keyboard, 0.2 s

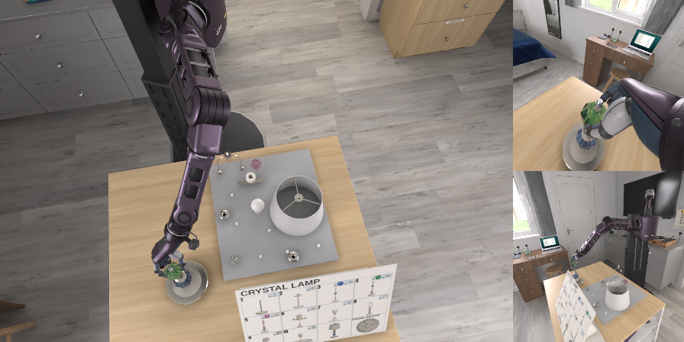R -258 1034 187, 16 89 -43, -93 0 -36, 27, tips 12 12 104, 12 65 105, 5 38 52, -9 36 47, -18 35 43. Base. Camera 1248, -3 91 42, 100 3 0

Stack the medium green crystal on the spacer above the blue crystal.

> f28 w1 x16
